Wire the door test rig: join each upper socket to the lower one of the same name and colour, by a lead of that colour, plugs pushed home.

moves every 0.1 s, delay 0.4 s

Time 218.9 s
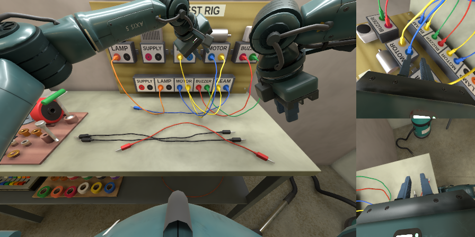C541 R570551310557582500501500400024e602492272 L523528379549560563426567494024e437515305 E500540

L455507475495485511500
L455511476494485511500
L455514477494485511500
L456519479494485511500
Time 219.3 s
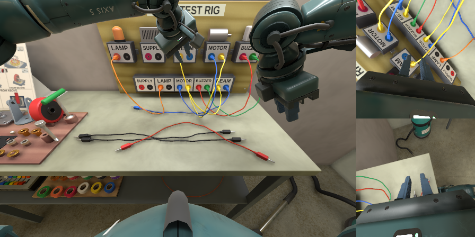C541 R570550310557582500501500400024e602492272 L504529368524569569420554474024e425504298 E500540

L458523481493485510500
L459528484492485509500
L461531486492485509500e493502498
L463535488492485509500e496504501
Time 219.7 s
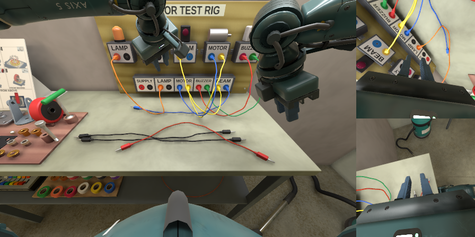C541 R570550310557582500501500400024e602492272 L487533359500574567421541455024e417500293 E500540

L465537489491485508500
L467538490491485507500
L469536491491486507500
L475532492492488505500
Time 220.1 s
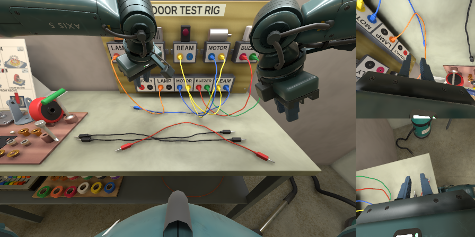C541 R570550310557582500501500400024e602492272 L467546351473580554430522432024e413500291 E500540

L482528494494491504500
L490522497496494503500
L496515499498497501500
L500507500
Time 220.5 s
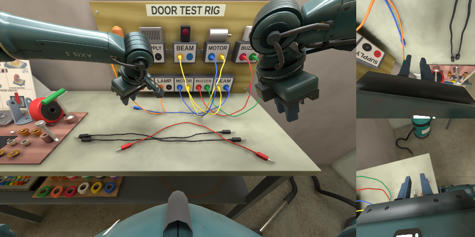C541 R570550310557582501501500400024e602492272 L452562347455582536445506417024e411505293 E500540

hold
hold
hold
hold
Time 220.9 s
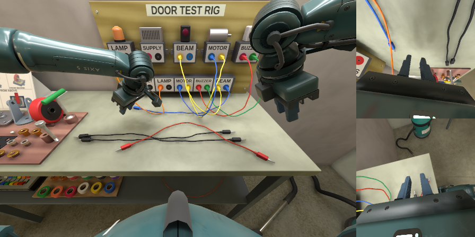C541 R570550310557582500501500400024e602492272 L449571346450582528452500412024e411509296 E500540

L500505506
L501510514
L503514522
L503515528500501500500
L503511530
L503505528
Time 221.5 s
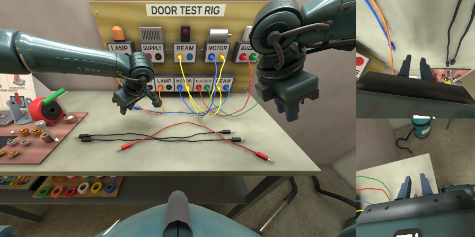C541 R570550310557582501501500400024e602492272 L449572347450582528452500413024e412510296 E500540

L503502523500501500500
L503501519
L502501513501501500500
L501500508
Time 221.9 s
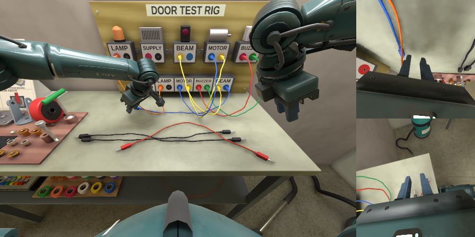C541 R570550310557582501501500400024e602492272 L450577358450582528451500413024e417515301 E500540

L500502504
L500505502
L500509500
L500511500
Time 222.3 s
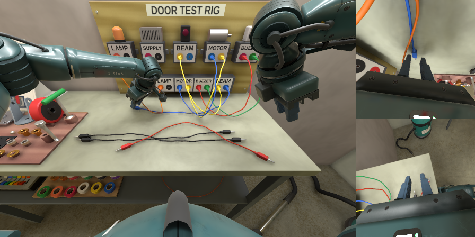C541 R570550310557582501501500400024e602492272 L451578366450582528450500413024e422517303 E500540

L500509500
L500506500
Le502498500
hold
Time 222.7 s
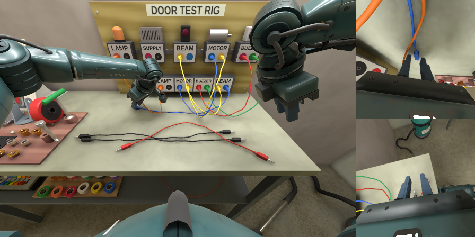C541 R570550310557582500501500400024e602492272 L451580367450582529450500413024e422519304 E500540

hold
L500503499499500500476
hold
hold
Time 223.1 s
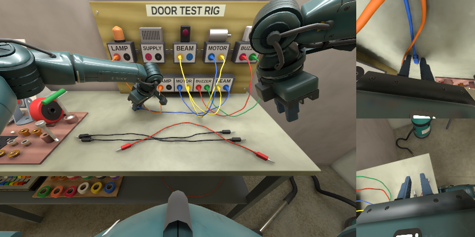C541 R570550310557582501501500400024e602492272 L451582368450582529450501414024e423519304 E500540

hold
hold
hold
L501496491499501499500
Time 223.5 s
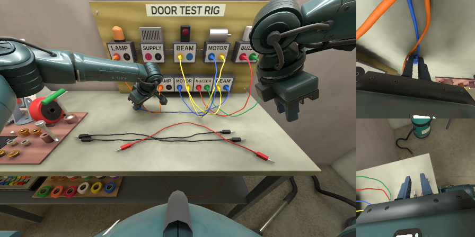C541 R570550310557582500501500400024e602492272 L451582367450582529450500414012e423519304 E500540

L504489482500502499500
L509486469502505499500
L514488458502508499500
L520490454503510498500
L526492456503511497500
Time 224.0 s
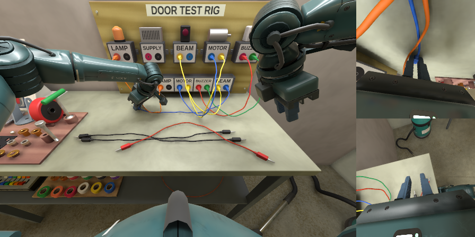C541 R570550310557582500501500400024e602492272 L451582366451582529449500414011e422518304 E500540

L531494458502511497500
L536493461502512497500
L539491466502512498500
L542489471502511497500e524486501
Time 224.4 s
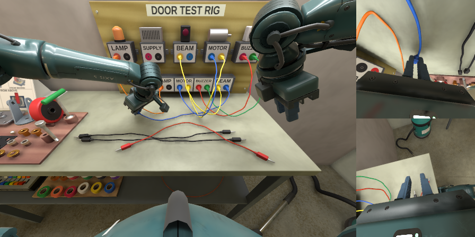C541 R570550310557582500501500400024e602492272 L458577350456582538440505420011e416512299 E500540

L545486478502511497500
L546481485502511497500
L545476496502512496500
L541471506502512496500
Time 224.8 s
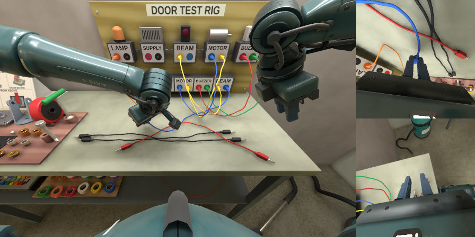C541 R570550310557582500501500400024e602492272 L473573333467581548427510433011e419507298 E500540

L534466516502511496500
L528462522502511497500
L521461527502512496500
L517461531502512496500
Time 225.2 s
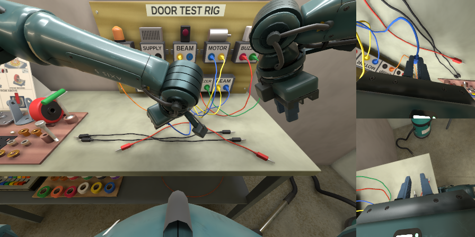C541 R570550310557582500501500400024e602492272 L490567326477581554418515444011e430502298 E500540

L513462535502512496500
L511465538502511496500
L508470542502511496500
L506475545501512496500
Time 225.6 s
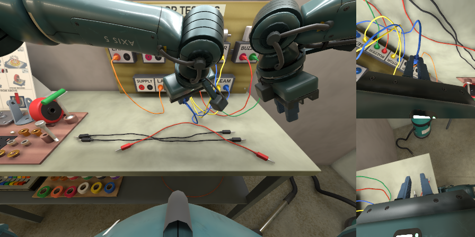C541 R570550310557582500501500400024e602492272 L504552333492580559411520460011e433500297 E500540

L504483546501511496500
L503490545502510497500
L503497540502509497500
L503502534501508497500
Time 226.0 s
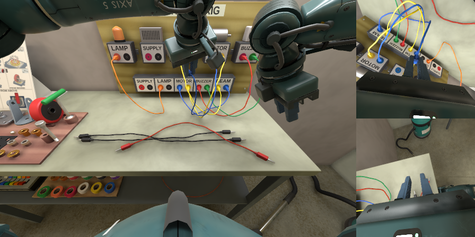C541 R570550310557582501501500400024e602492272 L510534351509579561406527478011e433501298 E500540

L503506527500506498500
L503508521500504499500
L503508514
L502506509
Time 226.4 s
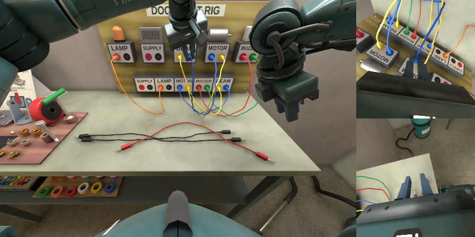C541 R570550310557582501501500400024e602492272 L511529368521578559405532492011e436506301 E500540

L501503505
hold
L500500500
hold
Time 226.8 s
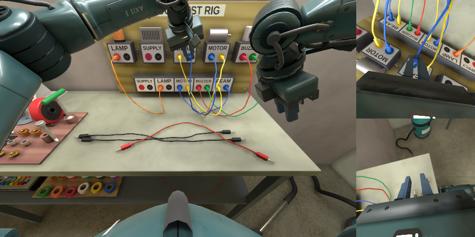C541 R570550310557582501501500400024e602492272 L513532380528577557406534499011e440511304 E500540

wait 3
L500501503501501500500
L500502507
L500502508
L501501507
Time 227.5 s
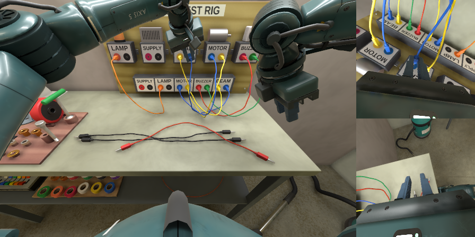C541 R570550310557582500501500400024e602492272 L513533381527577558406534499011e441512304 E500540

L501500508
L501501510
L500501507501500500500
L500501505
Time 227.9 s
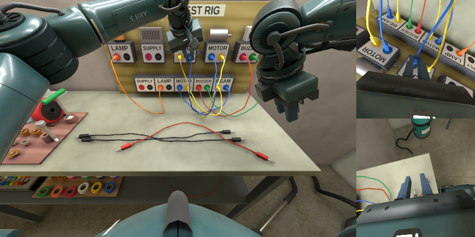C541 R570550310557582500501500400024e602492272 L513533383528577558406534500011e442513305 E500540

hold
hold
hold
L500501507
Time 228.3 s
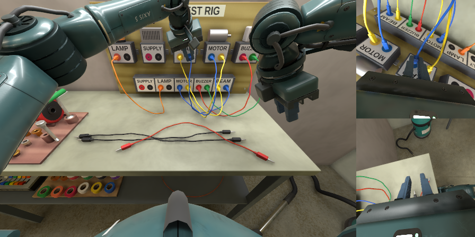C541 R570550310557582501501500400024e602492272 L513533386528577558406534500011e445513305 E500540

L501501511502500500500
L501502512504499499500
L501503514506498499500
L501503515506499499500
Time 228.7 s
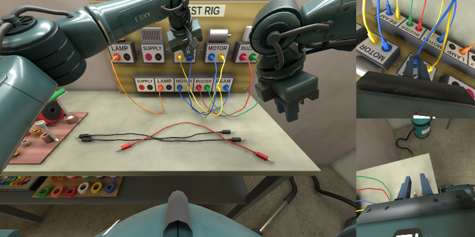C541 R570550310557582501501500400024e602492272 L513533386528576558406534501011e445513305 E500540

L501503515
L500502516500500500500
L500502514496502500500
L501503514498501499500
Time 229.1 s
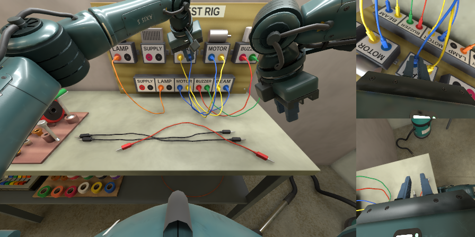C541 R570550310558582501501500400024e602492273 L514533388527575560406534500011e447514306 E500540

L501503515
L501504516505499499500
L501504517508498499500
L501504517
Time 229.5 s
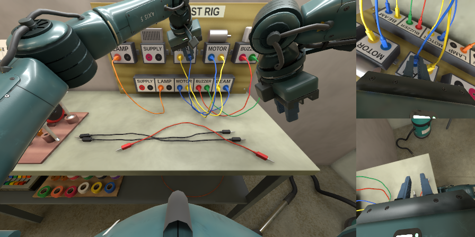C541 R570550310557582501501500400024e602492273 L513533389528578556406533501011e450514306 E500540

hold
hold
hold
L501502509503499499500
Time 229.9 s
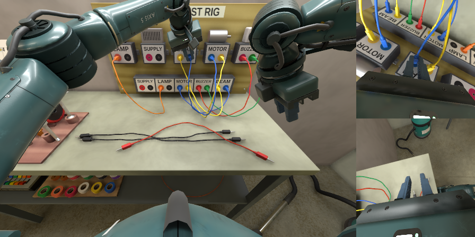C540 R570550310558582501501501400024e602492273 L513533390527577558406533501011e450515306 E500540

L500500502501500499513
L500500500500500499500
hold
hold
hold
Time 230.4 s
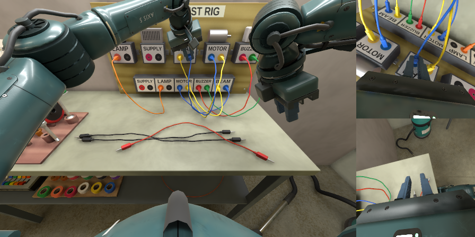C541 R570550310557582501501500400024e602492272 L513533389527577558406533501011e449514305 E500540

hold
L499498499
L497492494
L492486488500499500500
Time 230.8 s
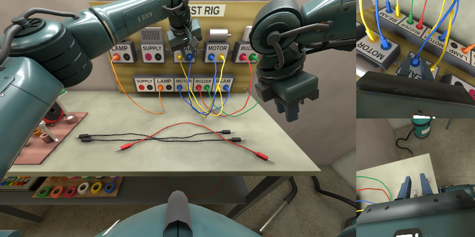C541 R570550310557582500501500400024e602492272 L513533388528577558406534500024e448514305 E500540

L481488480500494501500
L470495474500488502500
L465503473499484503500
L464508475499483504500e471486489
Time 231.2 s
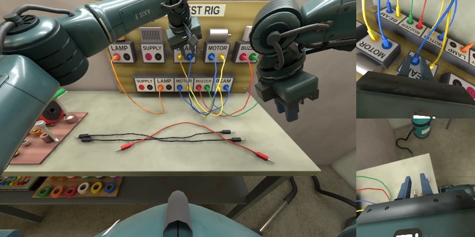C541 R570550310557582500501500400024e602492272 L513532387528576558406534501024e446513305 E500540

L465513477499483504500
L464514477498482504500
L464515477497482503500
L465514477498482503500
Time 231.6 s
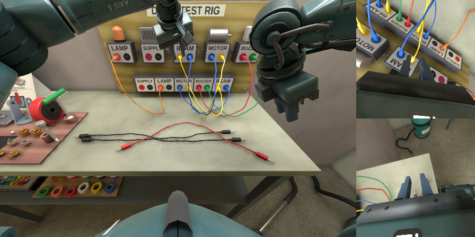C541 R570550310557582500501500400024e602492272 L499530376514577562406531483024e433508302 E500540

L465514477498482504500
L465514477497482504500
L465514478497482503500
L465514478497482503500
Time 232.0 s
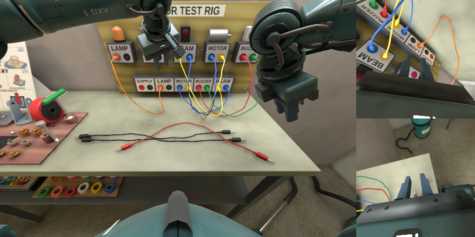C541 R570551310557582500501500400024e602492272 L486535367496579562412526461024e422504297 E500540

L465515477497482503500
L465514477497483502500e485499491
L464514477497483502500
L465514477496482502500
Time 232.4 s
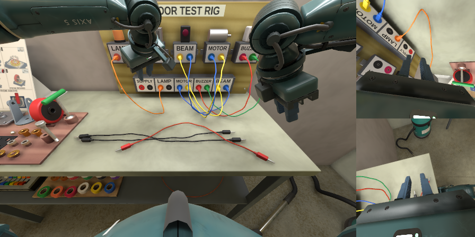C541 R570551310557582500501500400024e602492272 L468542356474580554427520435024e415503294 E500540

L466514478496482502500e488496490
L465514477496482502500e488492486
L465514476496482502500e488492485
L465514477496482501500e487496487
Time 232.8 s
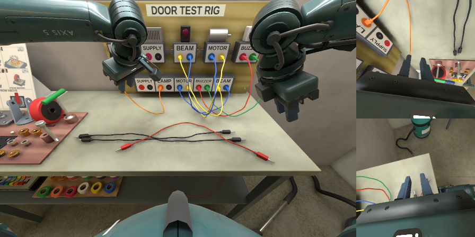C541 R570550310557582500501500400024e602492272 L453548346459581542446515417024e408503290 E500540

L465514478496482501500e484502488
L465514477496483501500
L466515477496483501500
L467516479496483500500
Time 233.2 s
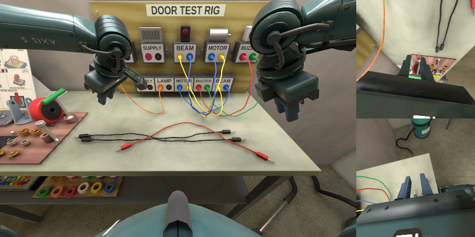C541 R570550310557582500501500400024e602492272 L439554338448581527467510406024e403501285 E500540

L473518482496485500500
L480519487497488500500
L489517493499492500500
L496514497499496500500
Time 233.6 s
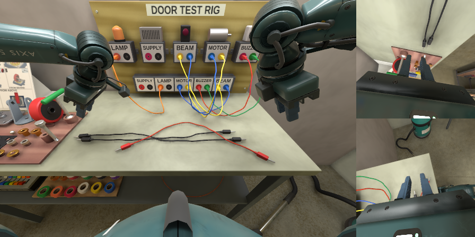C541 R570550310557582500501500400024e602492272 L424560328443582508492504400024e395503280 E500540

L500508500
L501502501
hold
hold
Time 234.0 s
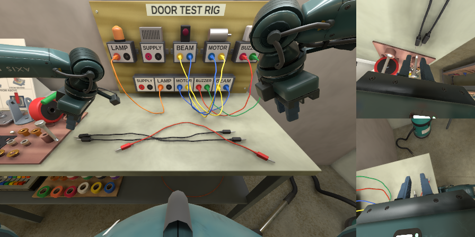C541 R570550310557582500501500400024e602492272 L414569322443582494512500401024e389509278 E500540

hold
L509505502500500500490
L517511504500501500500
L521516505500502500500e517499517
L521518505
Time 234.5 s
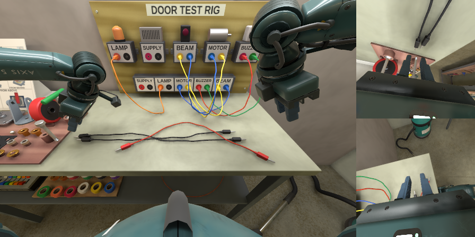C541 R570550310557582500501500400024e602492272 L415570322443582493512500401024e389509278 E500540

L516518504500501500500
L509518502500501500500
L504514501
L501509500
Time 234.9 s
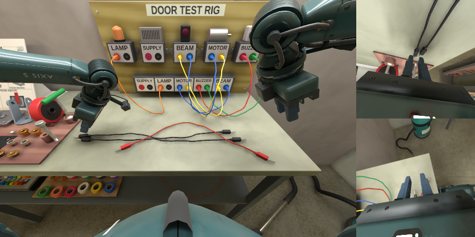C541 R570550310557582501501500400024e602492272 L422575323443582494510500401014e394509283 E500540

L500504500
hold
hold
L500500500500501500486
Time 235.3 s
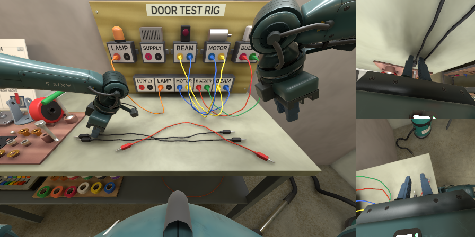C541 R570550310557582500501500400024e602492272 L426582324443582494509500400014e398512288 E500540

hold
hold
hold
L499499502
L499496507500502500500
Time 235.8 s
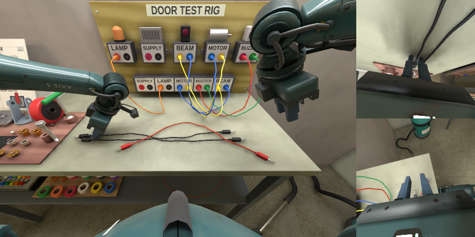C541 R570550310557582500501500400024e602492272 L426583324443582495509500400013e398512288 E500540

L499495510500504500500
L499498511500504500500
L499501510501503500500
L500503507501502500500
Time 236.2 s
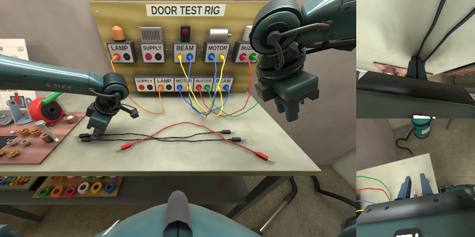C541 R570550310557582500501500400024e602492272 L425582325443582495509500400002e398512288 E500540

L500503504500501500522
hold
hold
hold
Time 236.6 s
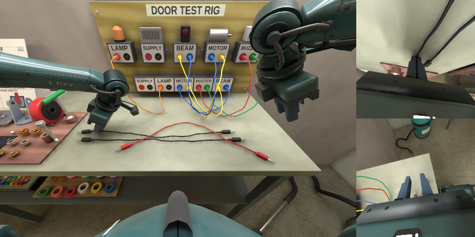C541 R570550310557582500501500400024e602492272 L425581329443582498504500400002e398512289 E500540

hold
hold
L499495500
L496488500
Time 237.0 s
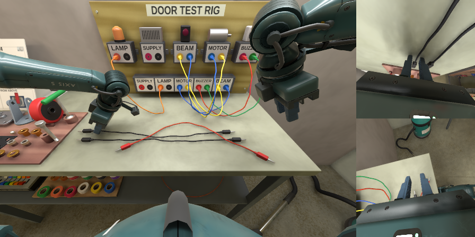C541 R570550310557582500501500400024e602492272 L425582330443582498502500400023e399512289 E500540

L491482499
L485479498500498500500
L483481498500497500500
L484485498
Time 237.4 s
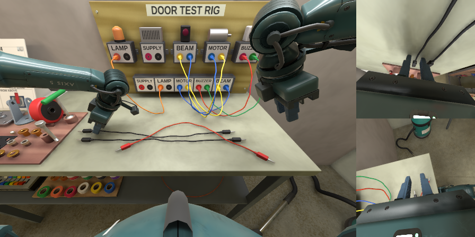C541 R570550310557582500501500400024e602492272 L425581330443582499502500400024e399512289 E500540

L487490498
L490493498
L494496499
hold
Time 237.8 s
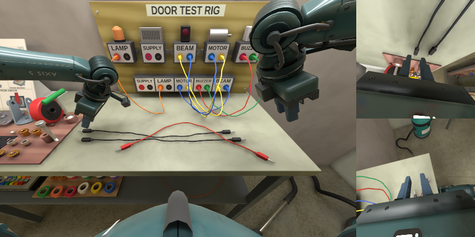C541 R570550310557582500501500400024e602492272 L418572329443582497505500400024e394510284 E500540

hold
hold
hold
hold
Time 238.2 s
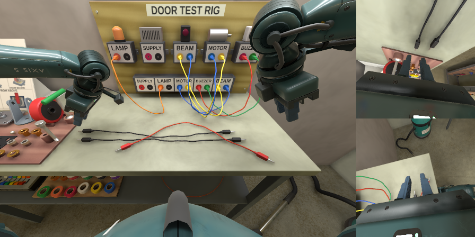C541 R570550310557582500501500400024e602492272 L415570329443582497505500400024e391509281 E500540

L500508501e502499502
L500516501
L499520500
L499521500
L500518500
L500515500
L500510500
